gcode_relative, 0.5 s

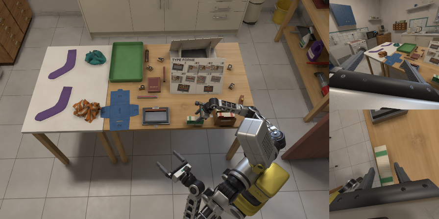R 549 -102 95, 30 32 -90, 73 -68 0, 54. L 367 364 448, 100 1 -7, -2 -94 -33, 110. Base. Camera 42 670 1651, 39 -35 -85, -67 -74 0

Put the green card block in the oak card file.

T1 G91 G1 X3.0 Y2.9 Z-18.7 A0.1 B0.2 C0.1 S50.5
